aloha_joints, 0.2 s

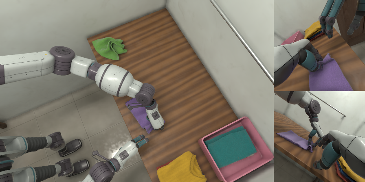R joints -2 25 -12 122 -2 -32 24, 563 -188 76, 52 10 -85, 84 15 53, 70, tips 21 13 153, 30 103 154, 6 103 154. L joints 62 16 -67 73 73 -53 -39, 696 -130 26, 1 -5 -100, -17 98 -5, 2, tips 22 -44 154, 32 -65 155, 5 -66 155. Torso joints 535. Base. Camera 529 -256 1148, 14 30 -94, 90 -43 0
[1.091, 0.285, -1.162, 1.275, 1.275, -0.922, -0.683, 0.01, 0.022, -0.044, 0.154, 0.032, -0.065, 0.155, 0.005, -0.066, 0.155, -0.033, 0.432, -0.206, 2.124, -0.035, -0.564, 0.411, 0.59, 0.021, 0.013, 0.153, 0.030, 0.103, 0.154, 0.006, 0.103, 0.154, 0.535, 0.000, 0.000, 0.000]

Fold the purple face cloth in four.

[1.092, 0.286, -1.169, 1.273, 1.279, -0.920, -0.683, 0.00, 0.025, -0.078, 0.139, 0.028, -0.042, 0.144, 0.007, -0.054, 0.149, -0.032, 0.432, -0.207, 2.123, -0.034, -0.564, 0.411, 0.59, 0.021, 0.013, 0.153, 0.030, 0.103, 0.154, 0.006, 0.102, 0.154, 0.535, 0.000, 0.000, 0.000]
